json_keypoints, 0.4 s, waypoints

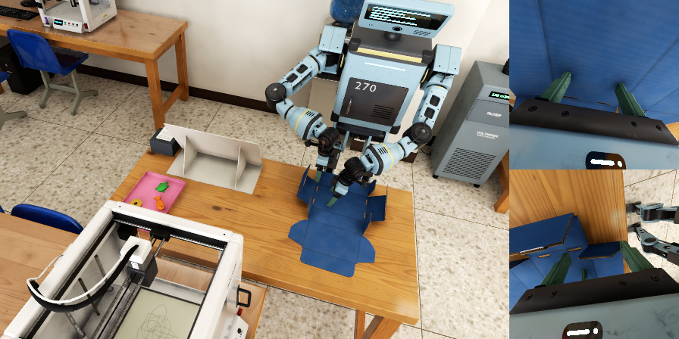R 387 -165 64, -2 -1 -100, -100 4 2, 90. L 481 -89 17, -1 -27 -96, 100 -4 0, 83. Base. Camera 1653 -192 1219, -71 -16 -69, -27 96 6
{"right": {"points": [389.7, -163.8, 184.4, 442.5, -167.4, 63.4, 332.2, -163.3, 65.4]}, "left": {"points": [482.2, -56.0, 132.3, 532.6, -90.9, 17.1, 429.8, -87.0, 16.8]}, "base": [0.0, 0.0, 0.000]}

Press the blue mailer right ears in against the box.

{"right": {"points": [432.9, -166.9, 206.5, 484.6, -170.3, 86.2, 379.5, -166.0, 86.9]}, "left": {"points": [482.1, -55.9, 117.6, 532.6, -90.0, 1.7, 427.8, -86.2, 2.4]}, "base": [0.2, 0.0, 0.001]}
